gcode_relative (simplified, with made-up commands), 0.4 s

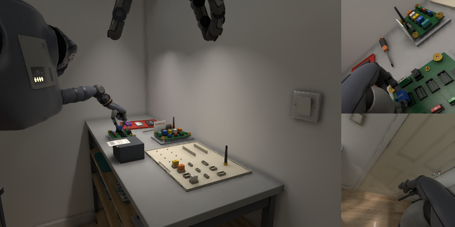R 400 -270 454, 0 0 -100, 100 0 0, 96, tips 15 -12 123, 21 106 124, 4 106 125, -13 107 122, -28 104 102. L 185 698 72, -1 0 -100, -92 -38 0, 7, tips 15 -32 124, 15 -62 125, 7 -45 63, -10 -42 56, -22 -42 51. Base. Camera 390 -574 414, 6 97 -21, 100 -6 0

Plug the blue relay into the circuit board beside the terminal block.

T2 G91 G1 X-1.0 Y-0.8 Z-6.0 A0.4 B-1.5 C-1.0 S0.0
